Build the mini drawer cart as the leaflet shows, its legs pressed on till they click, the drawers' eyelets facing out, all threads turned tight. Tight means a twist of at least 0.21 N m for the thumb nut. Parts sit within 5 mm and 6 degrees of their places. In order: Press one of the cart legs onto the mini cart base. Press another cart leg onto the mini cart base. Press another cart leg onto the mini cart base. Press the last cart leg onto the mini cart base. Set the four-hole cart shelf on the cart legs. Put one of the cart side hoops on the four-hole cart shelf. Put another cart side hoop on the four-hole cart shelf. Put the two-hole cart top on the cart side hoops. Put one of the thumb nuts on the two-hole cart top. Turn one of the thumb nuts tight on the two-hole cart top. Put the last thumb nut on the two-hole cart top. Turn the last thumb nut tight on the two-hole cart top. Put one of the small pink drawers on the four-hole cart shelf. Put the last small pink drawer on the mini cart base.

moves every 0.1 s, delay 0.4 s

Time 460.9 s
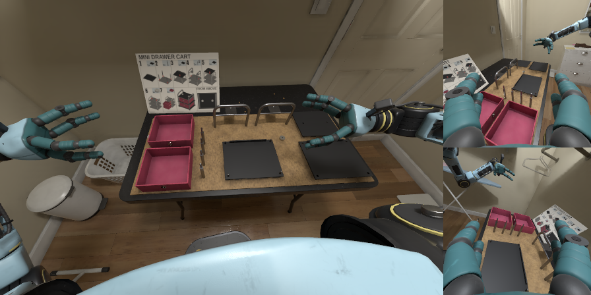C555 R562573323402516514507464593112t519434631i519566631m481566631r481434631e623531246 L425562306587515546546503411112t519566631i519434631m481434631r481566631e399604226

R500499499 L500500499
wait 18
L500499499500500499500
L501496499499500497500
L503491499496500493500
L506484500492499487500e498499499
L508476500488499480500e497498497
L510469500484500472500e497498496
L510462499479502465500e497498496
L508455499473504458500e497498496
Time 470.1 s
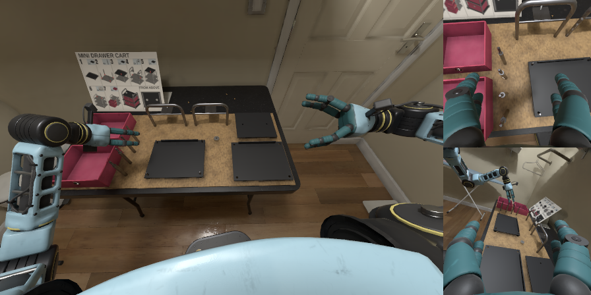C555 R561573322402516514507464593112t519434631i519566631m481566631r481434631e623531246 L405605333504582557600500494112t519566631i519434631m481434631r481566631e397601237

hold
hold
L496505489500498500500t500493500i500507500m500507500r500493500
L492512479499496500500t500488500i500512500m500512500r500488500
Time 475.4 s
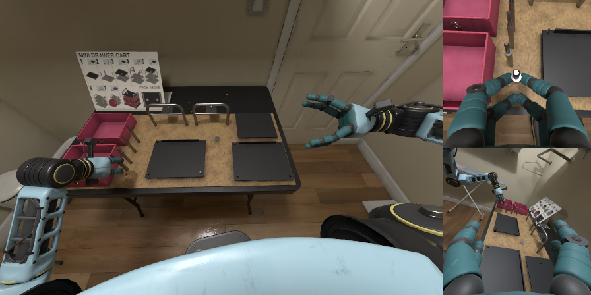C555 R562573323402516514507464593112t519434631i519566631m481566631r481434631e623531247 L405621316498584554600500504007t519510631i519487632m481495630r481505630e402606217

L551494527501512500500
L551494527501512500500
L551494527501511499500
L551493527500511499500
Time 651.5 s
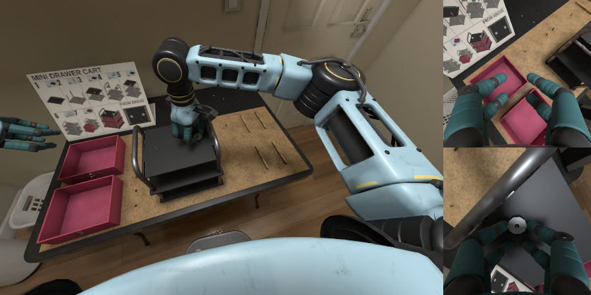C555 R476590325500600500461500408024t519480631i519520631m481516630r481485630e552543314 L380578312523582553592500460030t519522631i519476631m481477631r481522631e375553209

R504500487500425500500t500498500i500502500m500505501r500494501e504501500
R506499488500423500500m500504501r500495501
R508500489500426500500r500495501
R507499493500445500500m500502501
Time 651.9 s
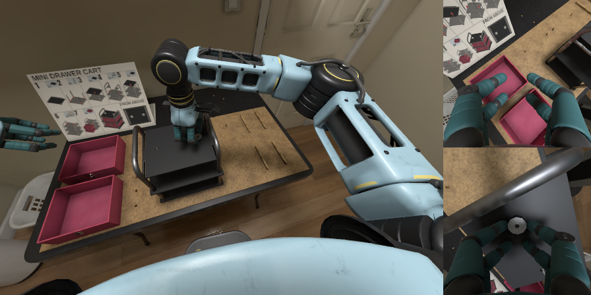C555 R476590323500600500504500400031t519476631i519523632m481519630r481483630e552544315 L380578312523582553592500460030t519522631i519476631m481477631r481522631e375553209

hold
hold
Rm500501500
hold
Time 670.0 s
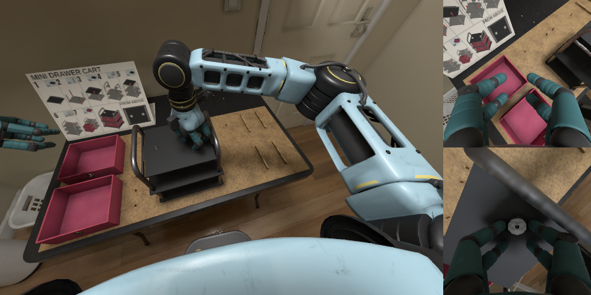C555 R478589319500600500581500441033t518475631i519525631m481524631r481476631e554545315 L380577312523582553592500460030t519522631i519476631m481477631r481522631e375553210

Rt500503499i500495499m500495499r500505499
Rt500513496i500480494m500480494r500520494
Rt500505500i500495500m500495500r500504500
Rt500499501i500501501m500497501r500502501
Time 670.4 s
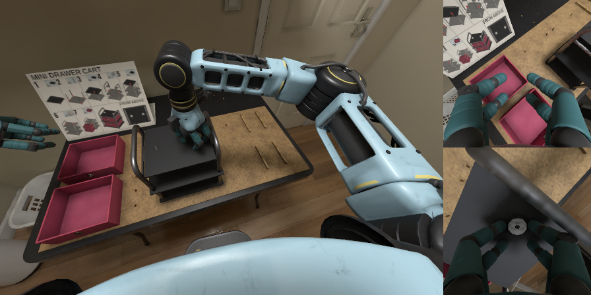C555 R478589319499600500581500441033t518476631i519525631m481524631r481476631e554545315 L380577312523582553592500460030t519522631i519476631m481477631r481522631e375553210

Rt500503499i500494498m500499500r500501500
Rt500515494i500475489m500481491r500520491
Rt500526487i500460477m500466478r500535478
R501500499500501500500t500528485i500457472m500466475r500534475e499497500
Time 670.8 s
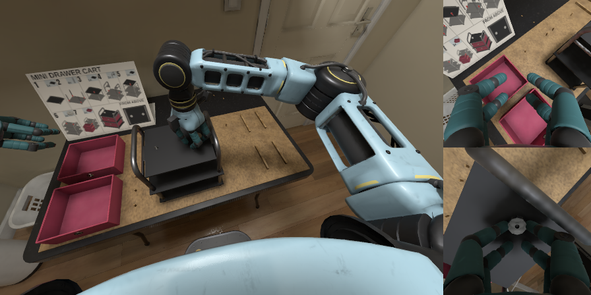C555 R478589319500600500581500441023t518481631i519520631m481512629r481487629e554545315 L380577312523582553592500460030t519522631i519476631m481477631r481522631e375553210

R500499500500509500500t500529484i500457471m500470477r500530477e498497500
R499499501500517500500r500529478
R498499502500524500500t500528485m500471478
R498499502501527500500
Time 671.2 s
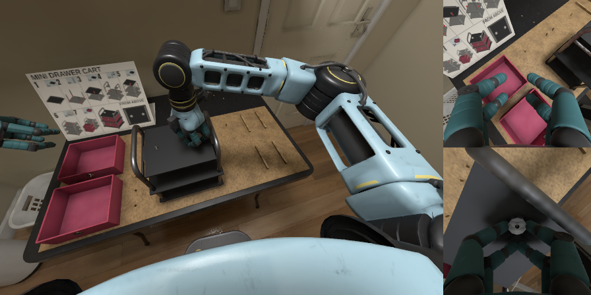C555 R478589319500600500581500441020t518482630i519518630m481505627r481495626e554545315 L380577312523582553592500460030t519522631i519476631m481477631r481522631e375553210

R498499503501529500500
R499499503501528501500
R500499502500521501500e500496499
hold
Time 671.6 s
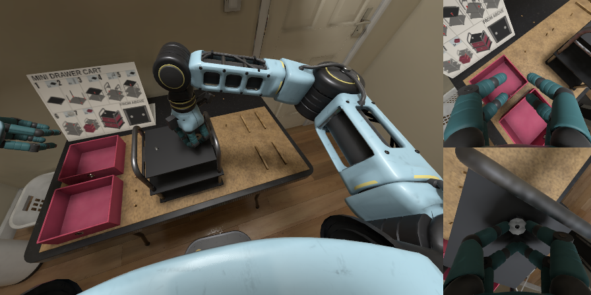C555 R477590319500600499569500428019t518483629i519518630m481505626r481495626e553545315 L380578312523582553592500460030t519522631i519476631m481477631r481522631e375553209

hold
hold
R501499499
hold
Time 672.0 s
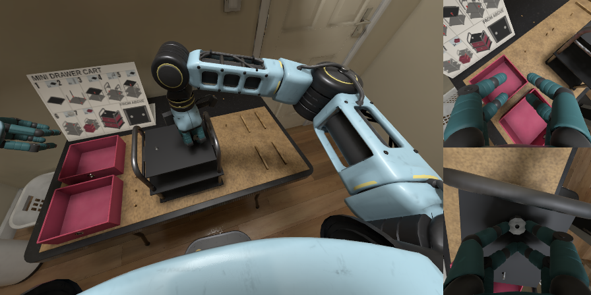C555 R477589320500600500547500412019t517483629i519518630m481505626r481495626e553544315 L380577312523582553592500460030t519522631i519476631m481477631r481522631e375553210

R501499499501502500500
R500499500500509500500
R500499501500515500500
R500499502500515500500
hold
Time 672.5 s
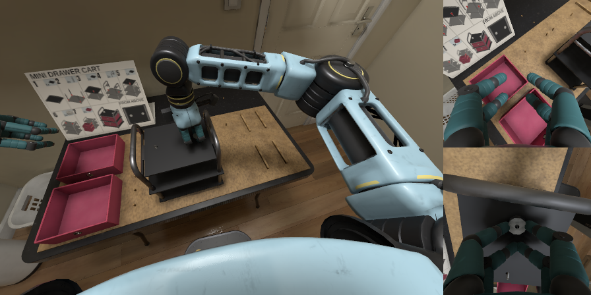C555 R477588320500600500545500411019t517483629i519518630m481505626r481495626e553542314 L380576312523582553592500460030t519522631i519476631m481477631r481522631e375553210

R501499500
hold
hold
hold
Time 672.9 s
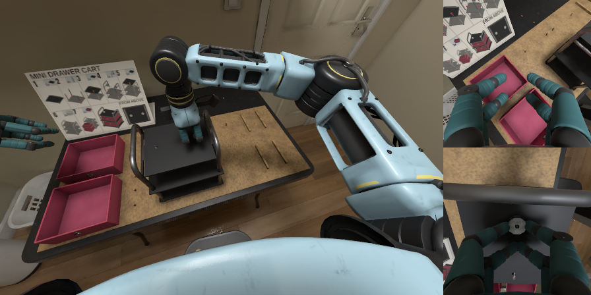C555 R476588321500600500533500406019t517483629i519518630m481505626r481495626e553542314 L380576312523582553592500460030t519522631i519476631m481477631r481522631e375553210

Rt501515495i499476489m500484491r500516491
Rt500499500i500499500m500501500r500501500
Rt500498500i500502500m500502500r500498500
Rt500496500i500504500m500504500r500496500
Rt501493500i500507499m500512501r500487501
Rt501491501i500507500m500514503r500485503
Rt501496501i500504500m500514503r500486503
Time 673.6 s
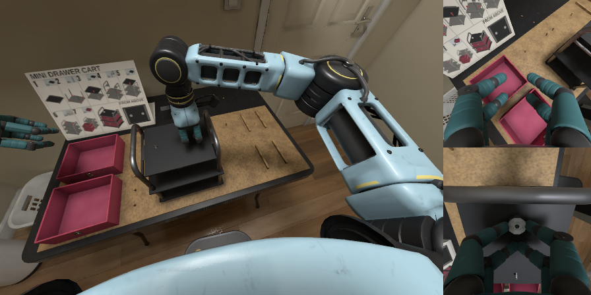C555 R476588321500600500532500405023t517481630i519520631m481507627r481494627e553542314 L380576312523582553592500460030t519522631i519476631m481477631r481522631e375553210

Rm500510503r500490503
Rr500494502
Rm500504501r500496501
hold
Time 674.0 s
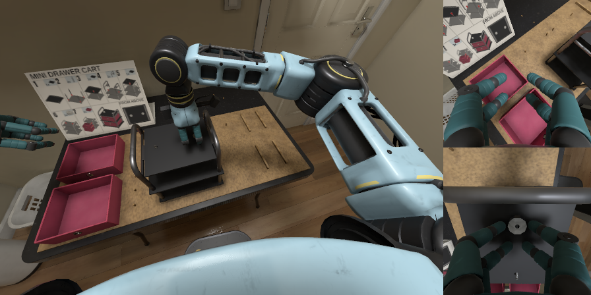C555 R476588321500600500531500405037t518473631i519526631m481519629r481481629e553542314 L380576312523582553592500460030t519522631i519476631m481477631r481522631e375553210

hold
R501487499r500499500
R500473499
R498457498
R495449497
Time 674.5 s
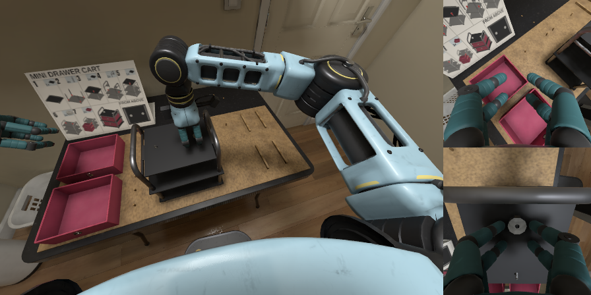C555 R476588321500600500531500405036t518474631i519526631m481525631r481475631e553542314 L380576312523582553592500460030t519522631i519476631m481477631r481522631e375553210

R495451496e488473493
R495459497e489472492
R498473498e493480494
R499485499
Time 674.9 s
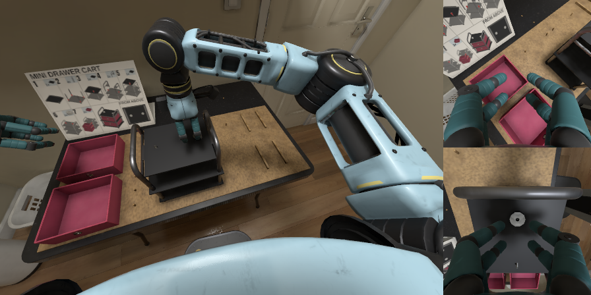C555 R476578321500600500531500405036t518474631i519526631m481526631r481474631e551538314 L380576312523582553592500460030t519522631i519476631m481477631r481522631e375553210

hold
R501498499
hold
hold
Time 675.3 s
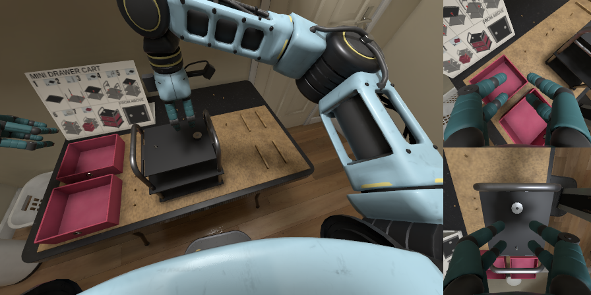C555 R474567321500600500531500405036t518474631i519526631m481526631r481474631e548531312 L380576312523582553592500460030t519522631i519476631m481477631r481522631e375553210

B503503496
B511510486
B520518476
B522520473
B515514482
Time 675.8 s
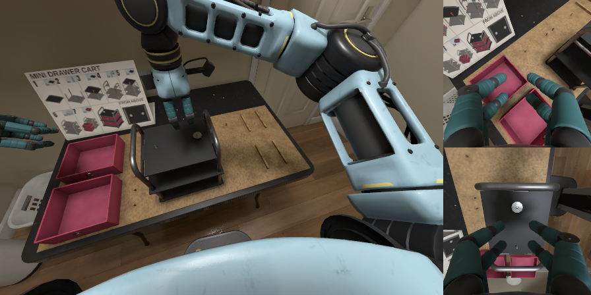C555 R474567320500600500531500405036t518474631i519526631m481526631r481474631e548531312 L380576312523582553592500460030t519522631i519476631m481477631r481522631e374553211

hold
hold
hold
hold
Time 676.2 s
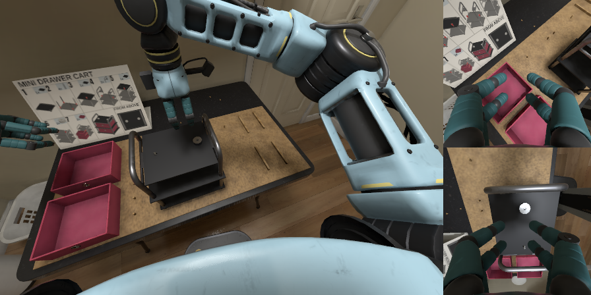C555 R474567321500600500531500405036t518474631i519526631m481526631r481474631e549531311 L380576312523582552592500460030t519522631i519476631m481477631r481522631e375552210

hold
hold
hold
hold
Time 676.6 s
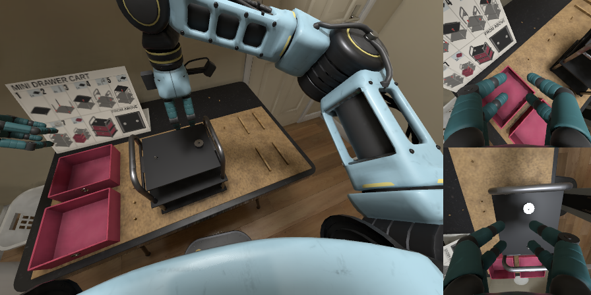C555 R474566320499600500531501405036t518474631i519526631m481526631r481474631e547531313 L380575312523582553592501460030t519522631i519476631m481477631r481522631e374553211

R516501503502496498500e510497500 L495501496498503502500t500507500i500495500m500494500r500507501
R529505509503492496500t500508498i500489497m500488497r500512497e521493500 L486507496496507504500
R545509515505487494500t500503500i500497500m500497500r500503500e536493500 L477513494493511507500i500495500
R557511518506484492500t500510498i500485497m500485496r500515496 L472516492492514509500r500503500
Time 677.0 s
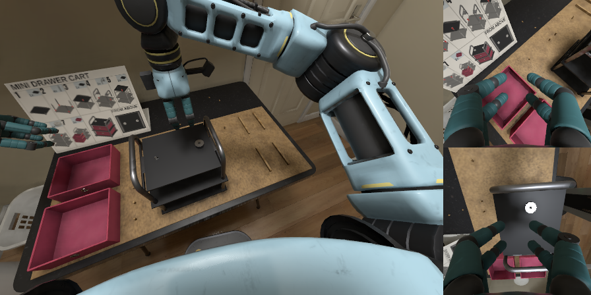C555 R474567320500600500531500405036t518474631i519526631m481526631r481474631e549531311 L380576312523582553592500460030t519522631i519476631m481477631r481522631e375553210

R565513520507481491500t500498501i500502501m500503501r500497501 L468520490491516510500
R568515521507480490500i500503501 L466524489490517511500
R569519522508480490500e552509494 L464528489490518511500
R568521522508480490500i500504501e553510491 L464532489489518512500
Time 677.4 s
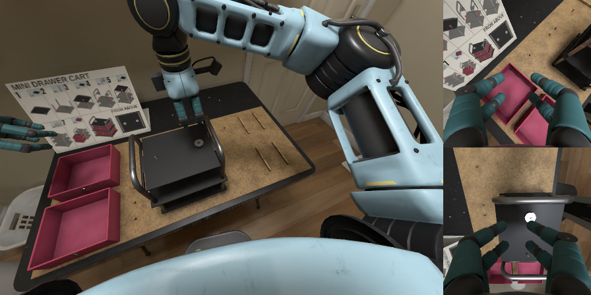C555 R483569324503600504540502408026t518479630i519521630m481520630r481480630e558529312 L376578311523585547588502453041t519529631i519472631m481472631r481528631e375551212

R568523522508480490500e553511487 L463536489489518512500
R568525521507481490500e552513484 L464539489489518512500
R568528521507481490500 L464544489490518512500
R566530520507481490500 L464548489490518512500
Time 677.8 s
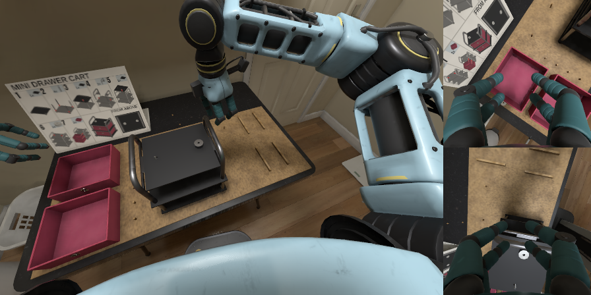C555 R503574331511598514558505419028t518477631i519522630m481522631r481478631e574532310 L364586307521592534577505437042t519529631i519471631m481471631r481529631e374548217

R563531519507482490500 L464552489490518512500
R559530518507483491500 L465554489490517512500
R550526515506486493500 L467555490491516511500
R539520511505489494500 L470552491492515511500
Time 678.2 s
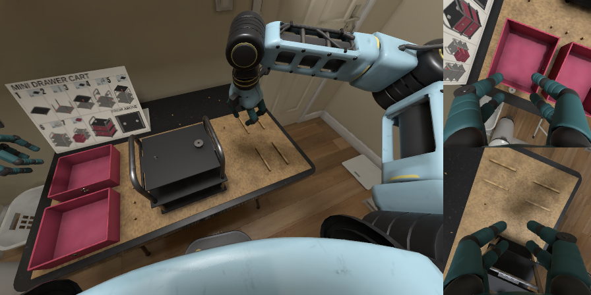C555 R524582338516595525575504434030t518477631i519523631m481523631r481477631e591536305 L352599304516597519563505422042t519529631i519471631m481471631r481529631e373546223

R525513506503493496500 L476544492493512509500
L482534494495509507500
L489521496497506505500
hold
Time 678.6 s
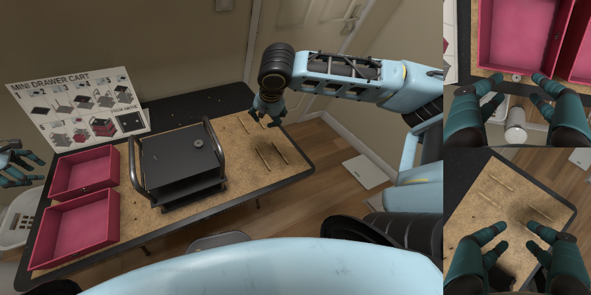C555 R542591345519592535585502448030t518477631i519523631m481523631r481477631e603542297 L341616300507600506547502412042t519529631i519471631m481471631r481529631e374547232

hold
hold
hold
hold
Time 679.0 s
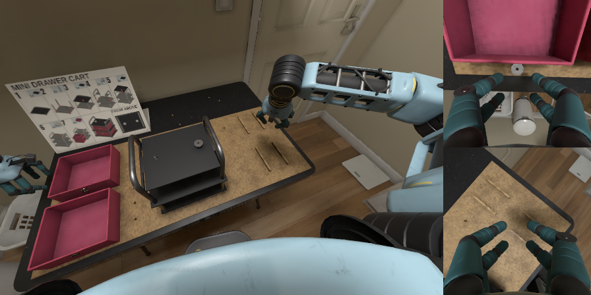C555 R546593346520591537588500452030t518477631i519523631m481523631r481477631e606543295 L335627299501600500537500407042t519529631i519471631m481471631r481529631e375549237

hold
hold
R500500500
hold
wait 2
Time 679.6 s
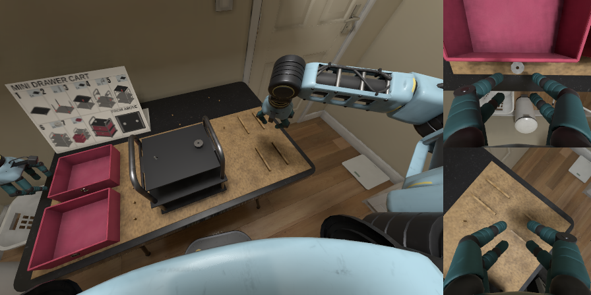C555 R546593346520591537588500452030t518477631i519523631m481523631r481477631e606543295 L335628299500600500537500407042t519529631i519471631m481471631r481529631e375549237

hold
L502508499t500497499i500504499m500504499r500496499
L502518499t500491498i500514497m500514497r500486497
L502526500t500496499i500506499m500506499r500494499
L502529500t500490498i500516496m500515496r500485496
L502526500t500503501i500495501m500495501r500505501
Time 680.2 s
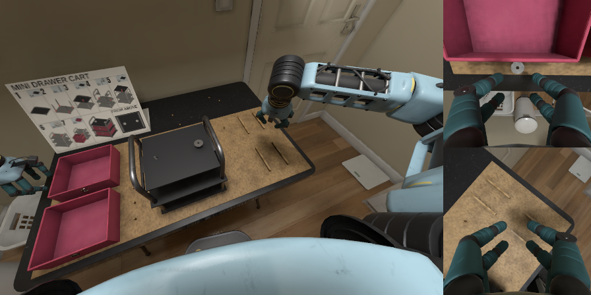C555 R546593346520591537588500452030t518477631i519523631m481523631r481477631e605543295 L335628299500600500537500407041t519529631i519471631m481471631r481529631e375550237

L502520499
L502512499
Li500494501
Lm500498501
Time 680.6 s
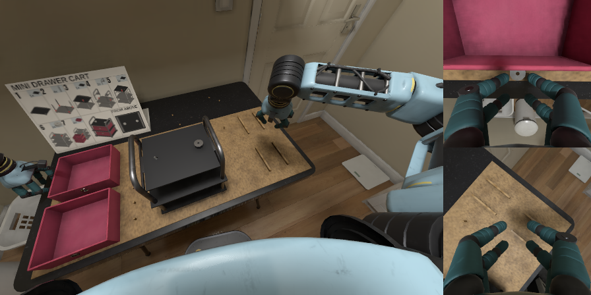C555 R546593346520591537588500452030t518477631i519523631m481523631r481477631e605543295 L335637299500600500537500407021t519521629i519484629m481483629r481517629e376553240

hold
Li500500501
Lt499500500
Lt499496500i500505500m500505500r500496500
